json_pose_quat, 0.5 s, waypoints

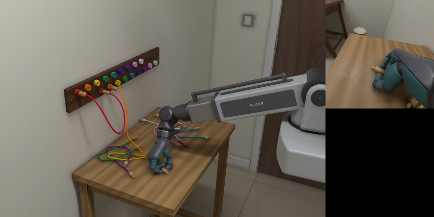R 541 149 -3, -37 11 -92, 45 89 -7, 3, tips 18 32 104, 18 63 104, 7 36 87, -9 31 78, -19 33 71. Base. Camera 111 1177 784, 36 -84 -42, -92 -40 1
{"arm": {"position": [0.541, 0.149, -0.003], "rotation": [0.194, -0.234, -0.953, -0.008], "gripper": 0.003, "thumb": [0.018, 0.032, 0.104], "index": [0.018, 0.063, 0.104], "middle": [0.007, 0.036, 0.087], "ring": [-0.009, 0.031, 0.078], "little": [-0.019, 0.033, 0.071]}, "base": [0.000, 0.000, 0.000]}

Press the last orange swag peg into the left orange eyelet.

{"arm": {"position": [0.541, 0.149, -0.006], "rotation": [0.194, -0.234, -0.953, -0.007], "gripper": 0.000, "thumb": [0.019, 0.042, 0.099], "index": [0.021, 0.051, 0.099], "middle": [0.007, 0.035, 0.083], "ring": [-0.009, 0.030, 0.075], "little": [-0.017, 0.032, 0.068]}}
